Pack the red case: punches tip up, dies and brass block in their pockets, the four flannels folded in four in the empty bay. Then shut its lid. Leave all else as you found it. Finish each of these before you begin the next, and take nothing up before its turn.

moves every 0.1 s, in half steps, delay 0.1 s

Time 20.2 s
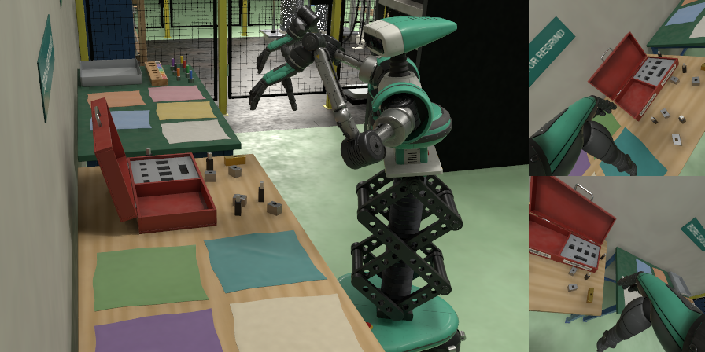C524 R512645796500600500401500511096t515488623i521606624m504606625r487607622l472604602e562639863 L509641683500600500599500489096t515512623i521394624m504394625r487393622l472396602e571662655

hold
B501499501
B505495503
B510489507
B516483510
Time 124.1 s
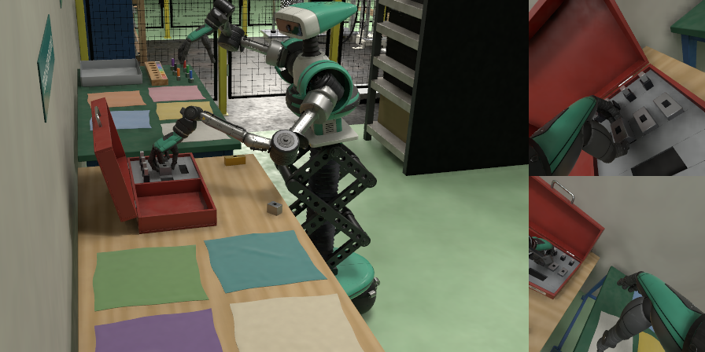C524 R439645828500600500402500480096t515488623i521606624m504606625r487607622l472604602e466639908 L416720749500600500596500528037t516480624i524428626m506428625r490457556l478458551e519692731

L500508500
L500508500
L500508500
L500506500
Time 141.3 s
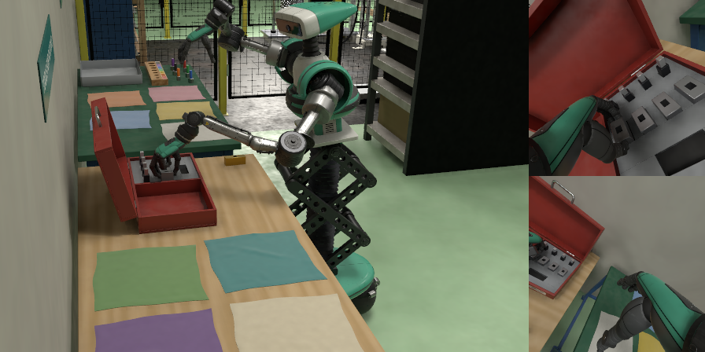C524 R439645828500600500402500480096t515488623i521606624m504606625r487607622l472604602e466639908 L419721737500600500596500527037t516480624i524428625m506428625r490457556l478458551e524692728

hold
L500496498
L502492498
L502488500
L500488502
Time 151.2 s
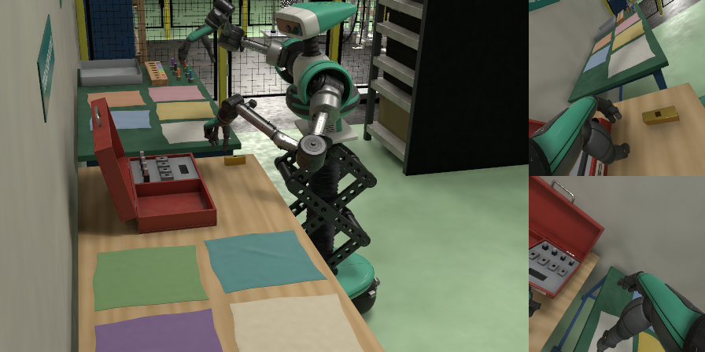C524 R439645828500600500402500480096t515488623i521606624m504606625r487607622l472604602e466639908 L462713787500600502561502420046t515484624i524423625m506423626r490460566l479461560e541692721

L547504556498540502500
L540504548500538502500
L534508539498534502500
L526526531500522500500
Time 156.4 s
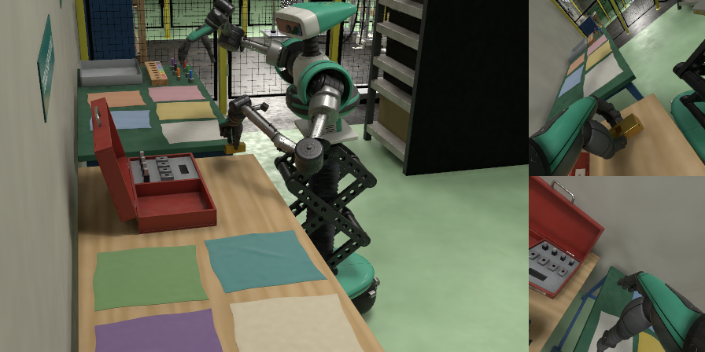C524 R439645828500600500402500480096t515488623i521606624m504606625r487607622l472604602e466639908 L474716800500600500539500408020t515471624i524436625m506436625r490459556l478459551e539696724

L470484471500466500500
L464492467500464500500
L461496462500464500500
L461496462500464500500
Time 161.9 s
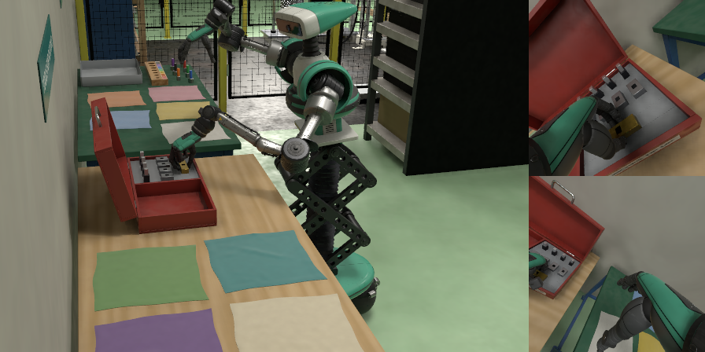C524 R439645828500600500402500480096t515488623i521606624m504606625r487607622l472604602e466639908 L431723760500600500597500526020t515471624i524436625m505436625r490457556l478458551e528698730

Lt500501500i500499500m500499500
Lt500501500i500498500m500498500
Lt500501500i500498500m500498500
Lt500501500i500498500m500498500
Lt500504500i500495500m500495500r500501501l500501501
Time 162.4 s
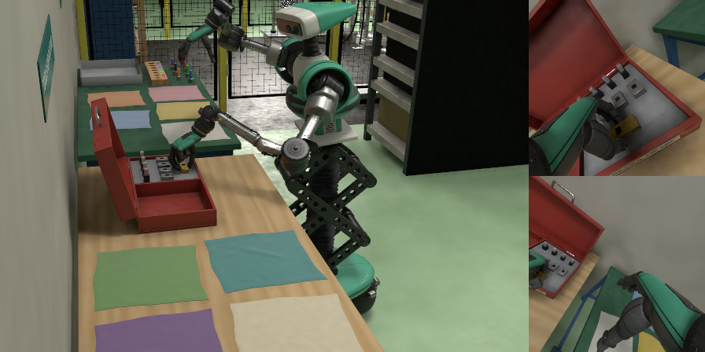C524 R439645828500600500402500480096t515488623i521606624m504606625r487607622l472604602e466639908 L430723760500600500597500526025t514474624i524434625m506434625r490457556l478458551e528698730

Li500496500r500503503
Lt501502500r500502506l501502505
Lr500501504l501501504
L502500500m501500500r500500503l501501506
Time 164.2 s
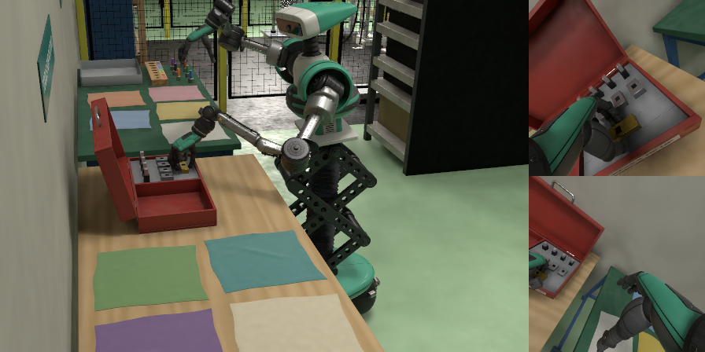C524 R439645828500600500402500480096t515488623i522605624m504606625r487594623l472600605e466639908 L431723760500600500597500526033t515477624i524430625m506429625r490460566l478461560e528698730

Rr502472451l505458452
Rr501495472 Lm501500500
Rl500500482
Rr500501497
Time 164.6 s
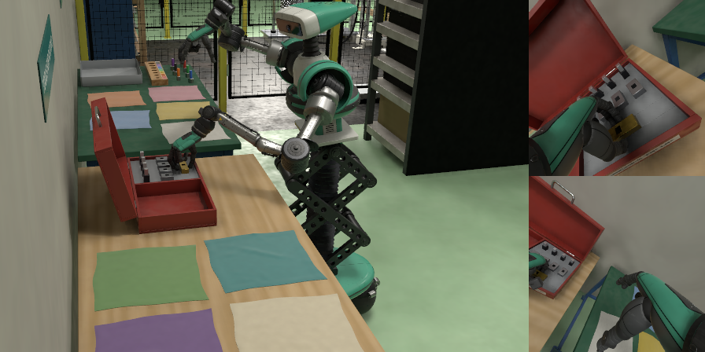C524 R439645828500600500402500480096t515488623i524605624m506606625r489540572l479538570e466639908 L431723760500600500597500526033t515477624i524430625m506429625r490460566l478461560e528698730

R502510502t500505501i500492501m500494500r500500498l501500498 L500492500
R504528509t500511501i500486501m500489500r500500499e506500526 L500476500
R508552518t500511501i500486501m500488500e514498548 L502454502500498502500
R512574527t500513500i500489500m500488500e517506559 L505434505e483478494
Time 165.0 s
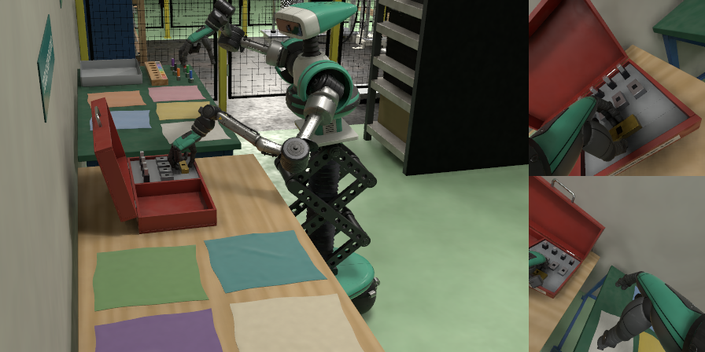C524 R439646828500600500402500480096t515490624i524600625m506603625r490540566l479539560e466639910 L431722760501600500597499526032t515476624i524430625m507429625r490460566l478461560e528698730

R515592532t500512500i500489500m500488500e515526559 L516436518498500500500
R515598532t500513500i500489500m500488500e513542552 L535454535498502500500
R516598530t500513500i500489500m500488500 L550480550500504498500
R516594530t500511500i500495500m500489500 L557490554500504500500
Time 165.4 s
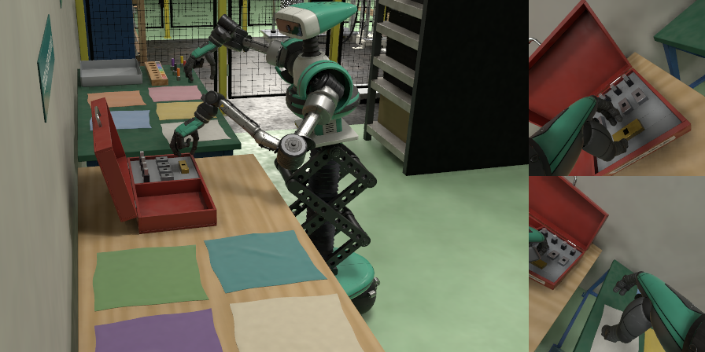C524 R442665835500600500402500480061t515508624i524582626m506585625r490540566l479539560e469644922 L434710763500600499597500526032t515476624i524430625m507429625r490460566l478461560e525695729

R517596533t500503500i500495500m500495500 L561498555500504498500
R515596532t500502500m500496500 L561500557
R515596532 L559500557500504498500
R515598532t501512499i499494499m500493499r500500498l500500498 L558500558
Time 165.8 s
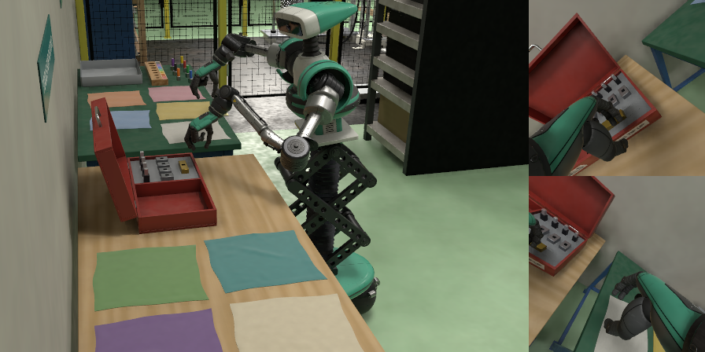C524 R445684841500600500402500480044t515517624i524575626m506576625r490540566l479539560e473653931 L446709775500600500597500524032t515476624i524430625m507429625r490460566l478461560e528697729

R514590530t500501500i500499500m500499500r501500500l500500499 L553500553500504500500
R513578525t499500500i500501500r500500501 L547500546500504500500
R510560519t499496500r500500501l500500501 L537500535
R507544514 L529500527500502498500
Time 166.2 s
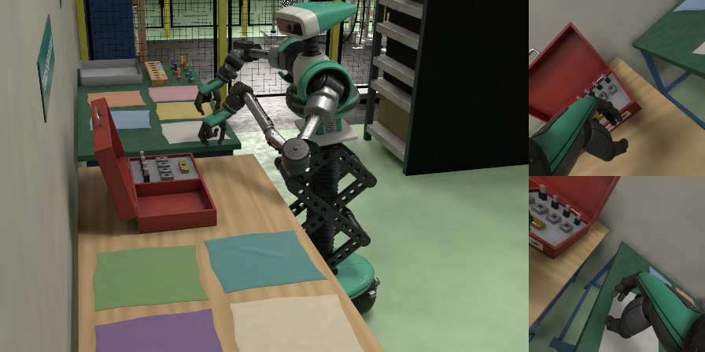C524 R447701846501600500402500480035t516522624i523572625m506572625r490540565l479539559e478661938 L455709784499600499598501522032t515476624i524430625m507429625r490460566l478461560e529699731

R504528509 L517500516
L508500508
hold
hold
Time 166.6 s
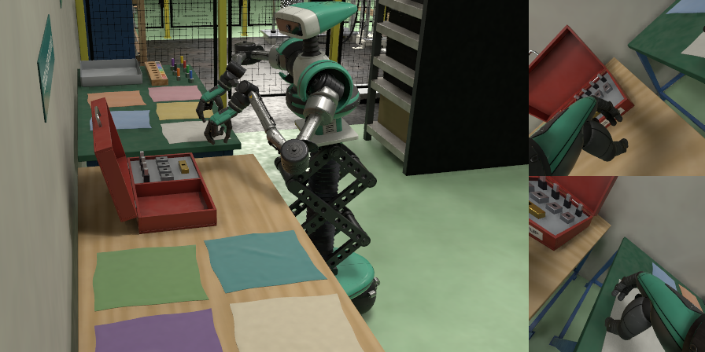C524 R448709849501600500402501480040t515519624i524574626m506574625r490540566l479539560e480663941 L461709789500600500598500521032t515476624i524430625m507429625r490460566l478461560e528700732

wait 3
B500501500
B499504500
B499508500
B498513501
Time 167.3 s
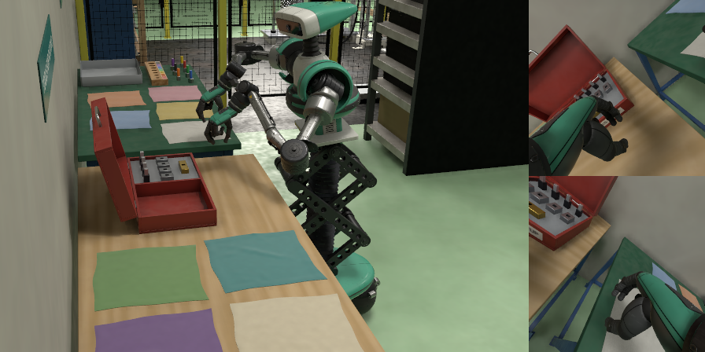C524 R448709849501600499402501480040t515519624i524574626m506574625r490540566l479539560e480663940 L461709789500600499598500520032t515476624i524430625m507429625r490460566l478461560e528700732

B497517501
B496522501
B496526501
B495530502
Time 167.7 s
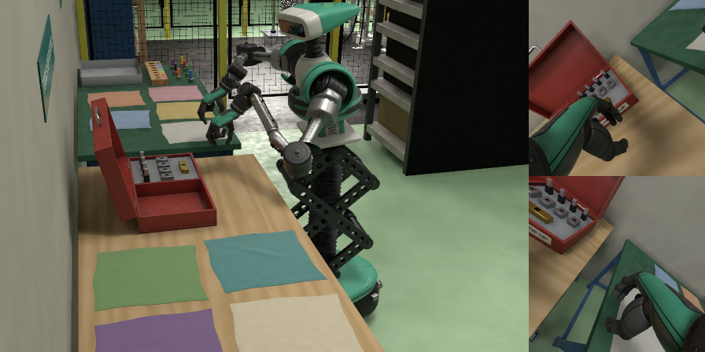C524 R451709842501600499402501480040t515519624i524574626m506574625r490540566l479539560e483663934 L463709783500600500598500521032t515476624i524430625m507429625r490460566l478461560e531700725

B494534502
B494538502
B493542502
B493545503
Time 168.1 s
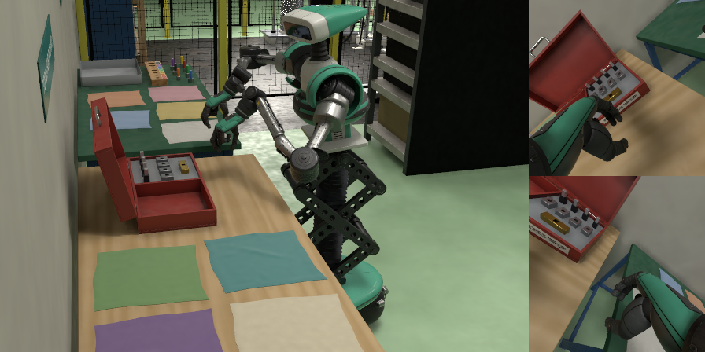C524 R456709829501600499402501479040t515519624i524574626m506574625r490540566l479539560e487663921 L468709769500600499598500521032t515476624i524430625m507429625r490460566l478461560e536700712

B492548503
B492551503
B491555502
B491557503
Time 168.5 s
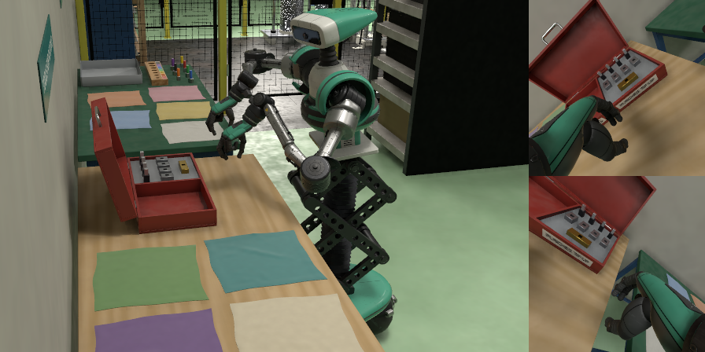C524 R462709812501600500402501479040t515519624i524574626m506574625r490540566l479539560e493663902 L475709753500600500598500522032t515476624i524430625m507429625r490460566l478461560e544700694

B490559503
B489560503
B489563503
B490564504
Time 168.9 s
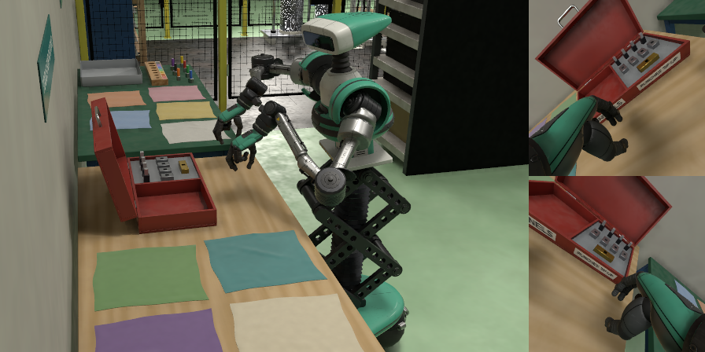C524 R471709786501600500402501478040t515519624i524574626m506574625r490540566l479539560e501663879 L485709727500600500597500523032t515476624i524430625m507429625r490460566l478461560e554700671

B490565504
B489565503
B489565503
B489565503
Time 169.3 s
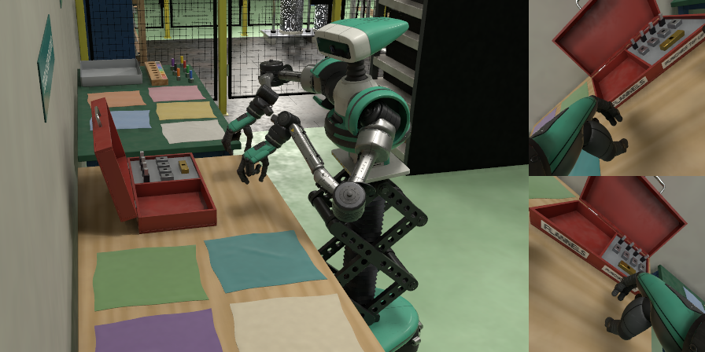C524 R481709761501600500403501477040t515519624i524574626m506574625r490540566l479539560e510663853 L495709701500600500597500524032t515476624i524430625m507429625r490460566l478461560e565700647

B489565504
B489565504
B490564504
B490563503
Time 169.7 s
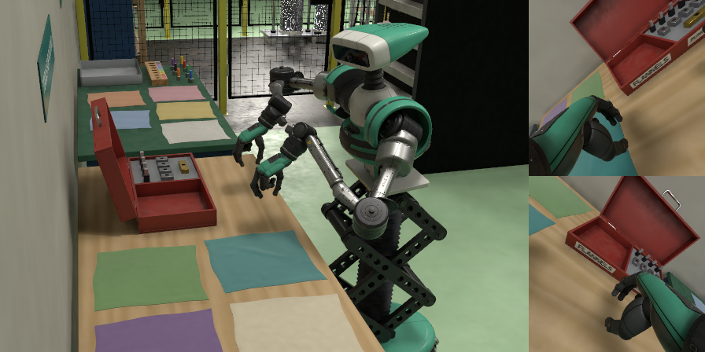C524 R491709738501600500403500476040t515519624i524574626m506574625r490540566l479539560e520663828 L505709679500600500597500525032t515476624i524430625m507429625r490460566l478461560e576700622

B490561503
B490559503
B490557503
B491555503
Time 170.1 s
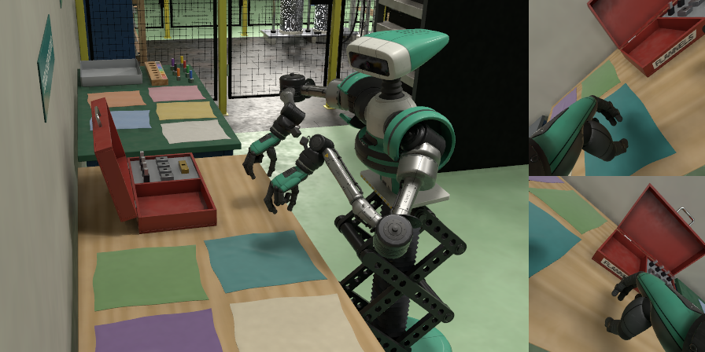C524 R502709711501600500403500475040t515519624i524574626m506574625r490540566l479539560e529663804 L517709652500600500597500526032t515476624i524430625m507429625r490460566l478461560e587700598

B491552503
B492549503
B492545502
B493542502
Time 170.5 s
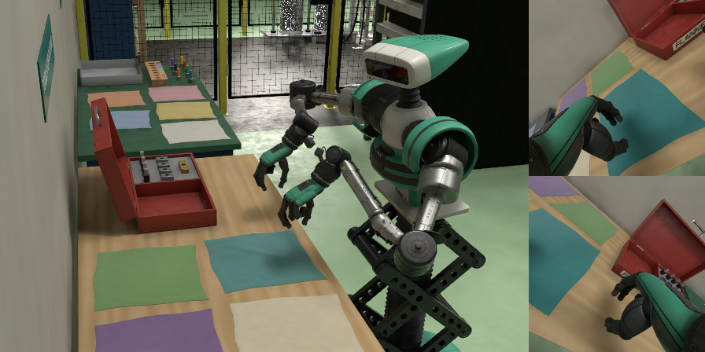C524 R510709692501600500403501474040t515519624i524574626m506574625r490540566l479539560e537663783 L525709633500600500596500526032t515476624i524430625m507429625r490460566l478461560e597700578

B494538502
B495535502
B495530502
B495527501
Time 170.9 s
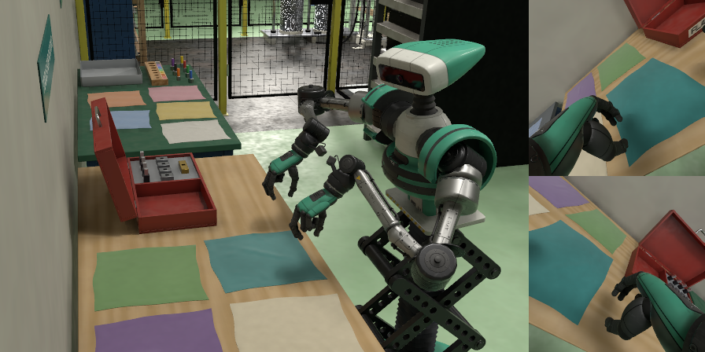C524 R517709676500600500404500474040t515519624i524574626m506574625r490540566l479539560e543663768 L533709617500600500596500527032t515476624i524430625m507429625r490460566l478461560e604700563

B496522501
B497518501
B498513501
B499509500
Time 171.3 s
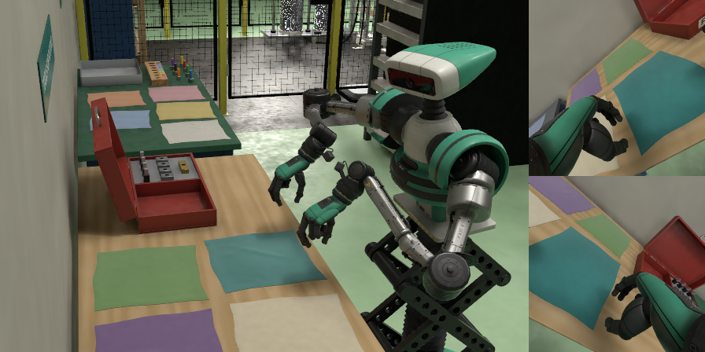C524 R521709666500600500404500473040t515519624i524574626m506574625r490540566l479539560e546663759 L537709607500600500596500527032t515476624i524430625m507429625r490460566l478461560e609700555

hold
hold
hold
R502514502t500504500i500495500m500496500 L501512504i500501500m500501500
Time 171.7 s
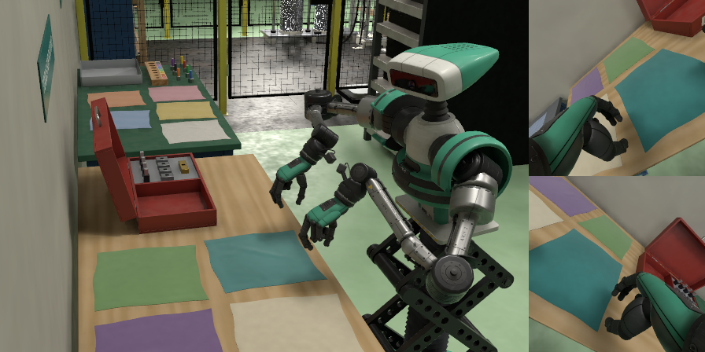C524 R522709663501600500404500473040t515519624i524574626m506574625r490540566l479539560e547663757 L538709605500600500596500527032t515476624i524430625m507429625r490460566l478461560e610700552

R502530502t501510499i500495499m500495499r500500499l500500499 L503528503
R503548503t500502500i500498500m500498500r500500499l501500500 L503548505
R505560507t500506499i500496499m500497499 L503560507
R505568507t501517496i499490498m500491497r500500498l500501498 L504568509
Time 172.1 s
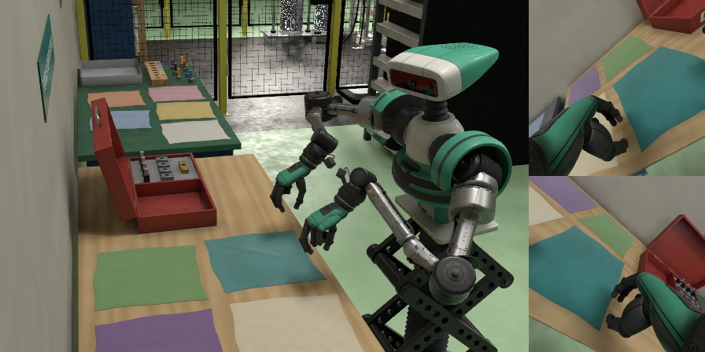C524 R522714664501600500404501473029t515526624i524570625m506570625r490540566l479539559e548665758 L539714606500600500596500527031t515476624i524430625m507430625r490460566l478461560e612702552

R505570507t500503500i500498500m500498500r500500501l500501500 L506568510
R505562505t500494501i500503501m500503501r500500501l500500501 L504560509
R505550505500500502500l500500501 L505550507
R503536505m500503501l500499501 L503536505
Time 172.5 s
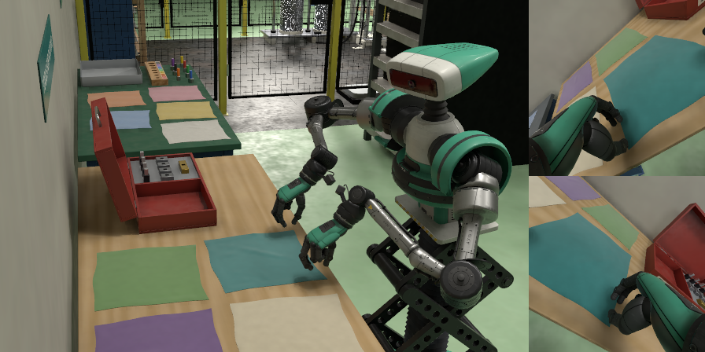C524 R523728665501600500404501473021t515530623i523567625m506567624r490540566l479540559e549670758 L539728607500600499596500527031t515476624i524431625m507430625r490460566l478461560e618705553

R502526502 L501526504
R502514500 L500514502
hold
L502500500
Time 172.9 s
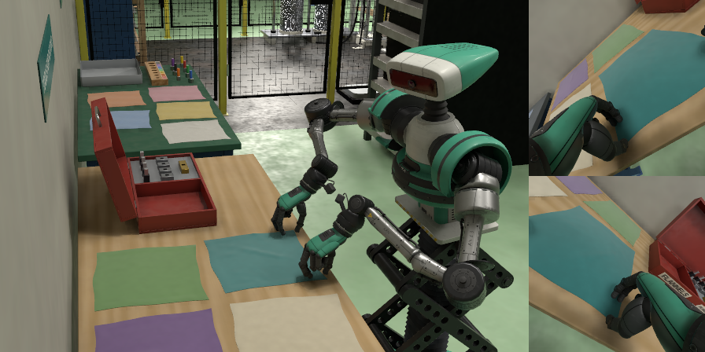C524 R523734666500600500404500473031t515524624i523569625m506570625r490540566l479539560e550672759 L540734608500600499596500527031t515476624i524431625m507430625r490460566l478461560e620706554

hold
hold
R500500500 L500500500
R500502500 L500502500
R500504500
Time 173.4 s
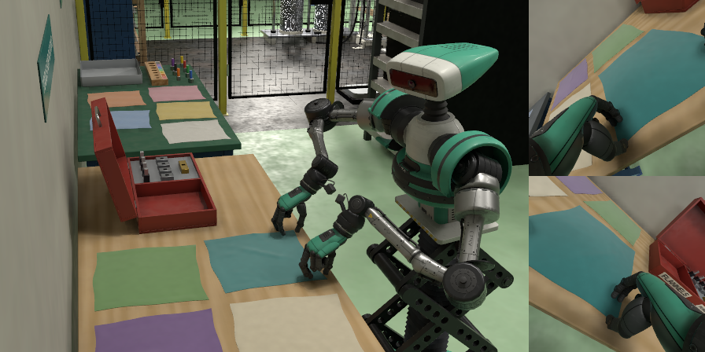C524 R524734666500600499404500473031t515523624i523569625m506570625r490540566l479539560e550672759 L540734608500600499596500527031t515476624i524431625m507430625r490460566l478461560e620706554

R500504500 L500504500
R500504500
L500504500
R500504500
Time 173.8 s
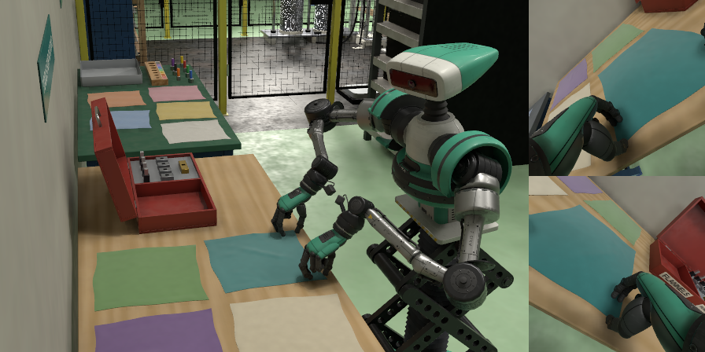C524 R523735666500600499404500473031t515523624i523569625m506570625r490540566l479539560e550673758 L540735608500600499596500527031t515476624i524431625m507430625r490460566l478461560e620706554

L500504500
hold
Rm501500500 Li500499500
Lm499499501
hold
Ri500501500m500501501
Rt500502501i500498500m500498501 Lt500497500i500501500m500502500
Rt500504500i500495500m500496500 Lt500495500i500504500m500504500
Rt500504500m500495500 L500502498
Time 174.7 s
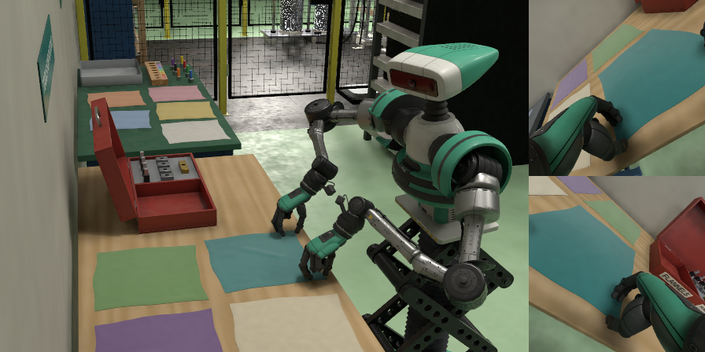C524 R523735666499600499404499473031t515524624i523569625m507569625r490540566l479539560e550673758 L540735608500600499596501527031t515476624i524431625m506431625r490460566l478461560e620707554

Rt500506500i500495500m500495500 Lt500495500i500504500m500504500
Ri500495500m500496500 Lt500495500i500504500m500504500
Rt500504500i500495500m500496500 Lt500495500i500504500m500504500
Rt500506500i500495500m500495500 Li500504500m500504500
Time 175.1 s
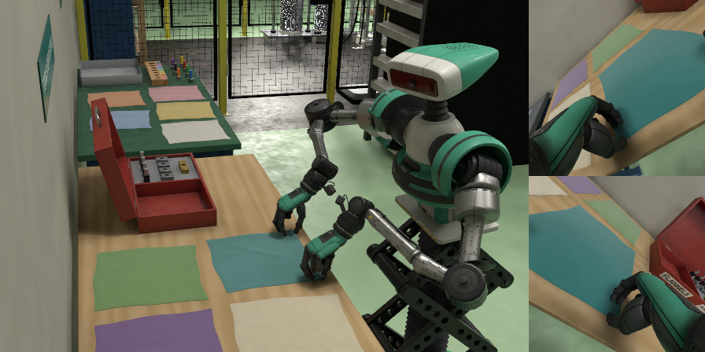C524 R524735666500600499404500473020t515528625i524562625m507563625r490540566l479539560e550673758 L540735608500600499596500527020t515471625i524436625m506436625r490460566l478461560e620706554

Ri500495500 Lt500494499i500504500m500504500
Rt500506500i500495500m500495500 Lt500494499i500504500m500504500
Rt500507499i500494500m500495500 Li500504500m500504500
R498502502t500508499i500494500m500495500 Lt500496500i500504500m500504500
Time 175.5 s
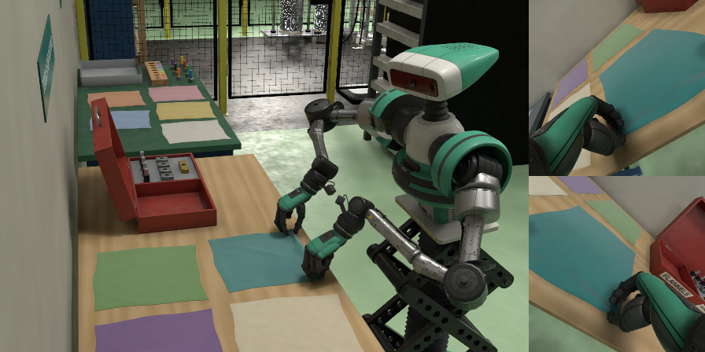C524 R524735666500600499404500473012t515531625i524557626m507558625r490540566l479539560e550673758 L540735608500600499596500527010t515465624i524441625m506441625r490460566l478461560e620706554

Rt500508499i500493499m500495500 L500504500i500504500m500504500
Rt500505500i500493499m500495500 Lt500497500i500504500m500504500
Rt500505500i500494499m500495500 Lt500496500i500504500m500504500
R502504500t500506500m499494500 L502502500i500504500m500504500
